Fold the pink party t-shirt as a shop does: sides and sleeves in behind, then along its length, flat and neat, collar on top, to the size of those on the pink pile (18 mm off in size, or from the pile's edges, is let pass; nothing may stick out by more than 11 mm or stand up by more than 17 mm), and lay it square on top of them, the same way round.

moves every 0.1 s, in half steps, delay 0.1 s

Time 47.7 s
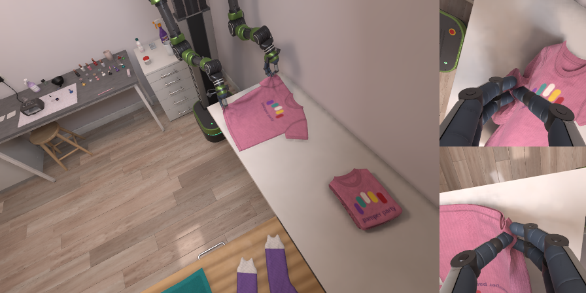C556 R474722472503600494463507592000t500492645i512505646m488504647e413678560 L549712517503600494570494429000t500508645i512497646m488495647e504680610

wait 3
L499498502
hold
R498496503 L499494502
R496490505498500499500 L498486503497500500500
R495480506 L498474503496500499500
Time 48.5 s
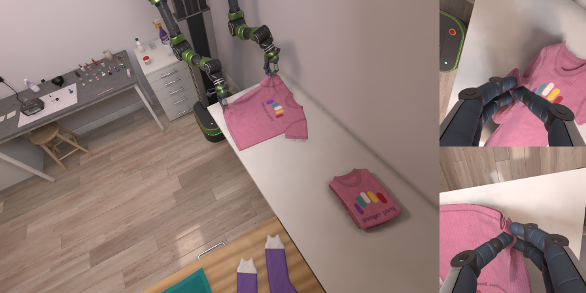C556 R474722472503600494462507592000t500492645i512505646m488504647e413678560 L549711517503600494570494429000t500508645i512497646m488495647e504680610

R494470511497500498500 L497462508
R492462514497502498500 L497448508495500496500
R491454518494502498500 L496440509492500497500
R491450518 L496434509492500497500
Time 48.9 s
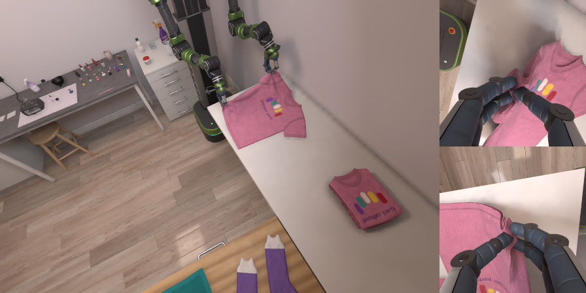C556 R473718474504600492463509592000t500492645i512505646m488504647e412678562 L549705517503600492570492429000t500508645i512497646m488495647e503680610

R491448518494500498500 L496432509492498497500
R490448517495500496500 L496432509492498497500
R490446517495500496500 L496432509492500497500
R491444516495500496500 L496432509492500497500
